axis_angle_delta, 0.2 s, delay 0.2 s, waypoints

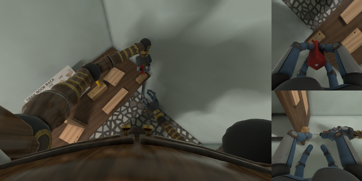R 521 -84 116, 89 45 0, 32 -63 70, 50, tips 0 -35 179, 35 0 179, 0 35 179, -34 0 178. L 720 -50 222, 1 1 -100, -76 65 -1, 34, tips 0 26 179, 26 0 178, 0 -28 179, -28 -1 179. Base. Camera 98 0 1080, 42 1 -91, 2 -100 0

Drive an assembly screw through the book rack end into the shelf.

right position: 0.0 0.0 0.0; rotation: -1.00 -0.09 -0.01 0.1; gripper: 5.0; thumb: 0.0 0.0 0.0; index: 0.0 0.0 0.0; middle: 0.0 0.0 0.0; ring: 0.0 0.0 0.0
left position: 0.0 -0.1 -0.3; gripper: 2.0; thumb: -0.2 -3.5 -2.3; index: -4.4 0.1 -3.3; middle: -0.1 5.1 -3.9; ring: 5.1 0.1 -4.0
base: 0.0 0.0 0.0
